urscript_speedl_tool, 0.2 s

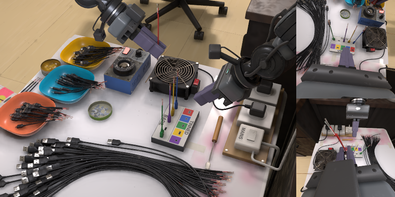R 14 582 759, 76 57 -33, -27 -19 -94, 11. L 115 654 664, -60 76 25, 39 0 92, 0. Base. Camera 780, -1 70 71, 100 2 0

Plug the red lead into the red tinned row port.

speedl(in_tool([0.093, 0.027, 0.155, 0.08, -0.18, 0.73]), a=5) # right
rq_move(255) # right
speedl(in_tool([0.000, 0.000, 0.000, 0.00, 0.00, 0.00]), a=5) # left
rq_move(255) # left
set_base([0.000, 0.000, 0.00])
